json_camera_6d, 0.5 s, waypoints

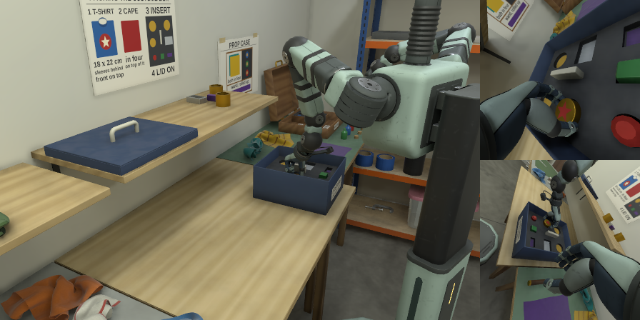R 467 -183 1493, 0 92 39, -93 14 -33, 35, tips 12 15 104, 17 63 106, 3 63 105, -11 64 102. L 204 61 1375, 1 92 39, 45 34 -82, 41, tips 13 -9 105, 20 -63 105, 5 -63 105, -8 -36 47. Base. Camera 693, 0 -92 -39
{"right": {"position": [0.467, -0.183, 1.493], "rotation": [0.364, 0.358, -0.860, -0.932, 0.142, -0.335], "gripper": 0.035, "thumb": [0.012, 0.015, 0.104], "index": [0.017, 0.063, 0.106], "middle": [0.003, 0.063, 0.105], "ring": [-0.011, 0.064, 0.102]}, "left": {"position": [0.204, 0.061, 1.375], "rotation": [0.892, -0.179, 0.415, 0.452, 0.342, -0.824], "gripper": 0.041, "thumb": [0.013, -0.009, 0.105], "index": [0.020, -0.063, 0.105], "middle": [0.005, -0.063, 0.105], "ring": [-0.008, -0.036, 0.047]}, "base": [0.000, 0.000, 0.000]}

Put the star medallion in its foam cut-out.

{"right": {"position": [0.467, -0.183, 1.493], "rotation": [0.364, 0.358, -0.860, -0.932, 0.142, -0.335], "gripper": 0.035, "thumb": [0.012, 0.015, 0.104], "index": [0.017, 0.064, 0.106], "middle": [0.003, 0.063, 0.105], "ring": [-0.011, 0.064, 0.102]}, "left": {"position": [0.204, 0.060, 1.375], "rotation": [0.892, -0.180, 0.415, 0.452, 0.343, -0.824], "gripper": 0.046, "thumb": [0.013, -0.006, 0.105], "index": [0.020, -0.066, 0.105], "middle": [0.005, -0.066, 0.105], "ring": [-0.008, -0.035, 0.047]}, "base": [0.000, 0.000, 0.000]}
